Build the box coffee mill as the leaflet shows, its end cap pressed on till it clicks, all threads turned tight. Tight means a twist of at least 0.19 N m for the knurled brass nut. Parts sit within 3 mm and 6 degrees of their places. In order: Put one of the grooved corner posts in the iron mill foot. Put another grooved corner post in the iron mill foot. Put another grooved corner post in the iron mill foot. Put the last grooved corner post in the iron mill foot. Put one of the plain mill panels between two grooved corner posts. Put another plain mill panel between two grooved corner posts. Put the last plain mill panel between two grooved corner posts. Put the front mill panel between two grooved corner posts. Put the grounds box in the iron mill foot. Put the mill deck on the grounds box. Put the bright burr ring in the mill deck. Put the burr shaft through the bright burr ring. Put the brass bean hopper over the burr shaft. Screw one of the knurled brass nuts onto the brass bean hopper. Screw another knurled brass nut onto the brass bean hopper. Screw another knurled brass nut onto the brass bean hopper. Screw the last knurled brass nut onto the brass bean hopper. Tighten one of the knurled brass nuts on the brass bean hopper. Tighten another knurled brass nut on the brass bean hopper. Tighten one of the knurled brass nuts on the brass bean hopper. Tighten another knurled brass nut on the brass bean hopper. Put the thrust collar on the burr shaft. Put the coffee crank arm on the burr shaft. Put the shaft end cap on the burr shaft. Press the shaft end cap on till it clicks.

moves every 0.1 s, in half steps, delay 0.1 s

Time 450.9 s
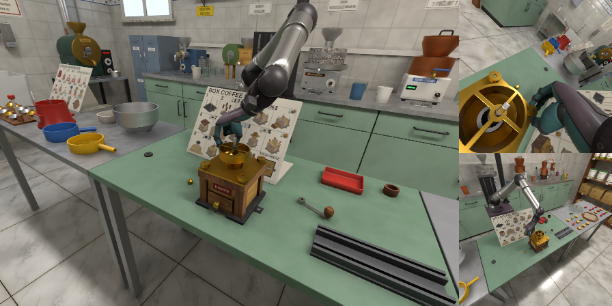C527 R502571401500600500406500535016t507531623i524563625m506562624r490543556l478542551e561477465

R499498502t505488501i500512500m500512501r500498504l501498503
Rt508488501i500509500l500499503
Rt506493501i500505500m500506501r500498507l501498506
Rt503499500r500499504l500499503
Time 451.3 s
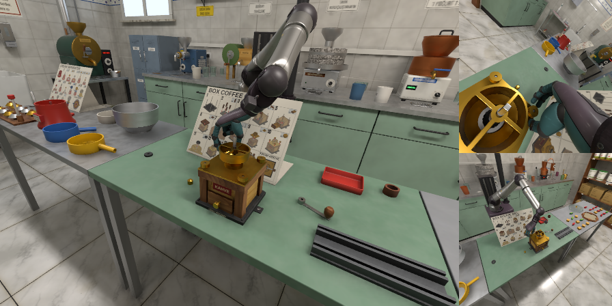C527 R502571401500600500407500535038t513520624i523574625m506573625r490541559l478541553e561477465

Rt501501500i500499500l501498504
Rt501501500r500500502l501499503
Rr500500502
Rr500500502
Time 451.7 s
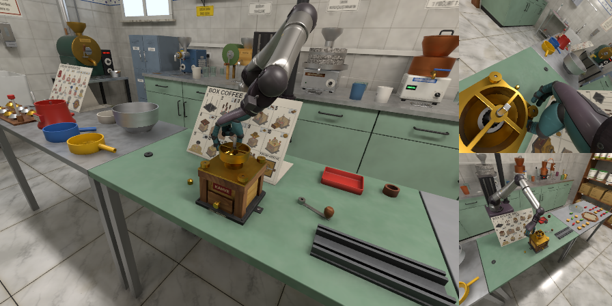C527 R502571401500600500407500536038t515520624i523573625m506573625r490541564l479539559e561477465

Rr500500502l500500501
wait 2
R499470502t500502500m501498499
R497444501500496500500t501507499i500498500m500496499r500500499l500501499
R495422496500478500500t500502500i501500500m500499500r500499500l501500500
